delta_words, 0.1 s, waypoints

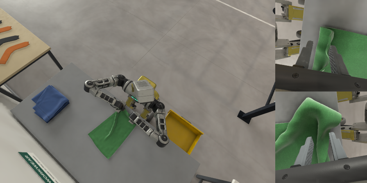R -70 1360 444, 12 98 16, 61 -20 77, 34. L 58 1361 340, 12 98 15, -61 19 -77, 34. Base. Camera 2217, 5 91 42, 100 -6 0

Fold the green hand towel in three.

R left 21 up 50 near 19 tipnear 4 tipleft 3 L left 16 up 50 near 24 tipnear 4 tipleft 3 B500500500
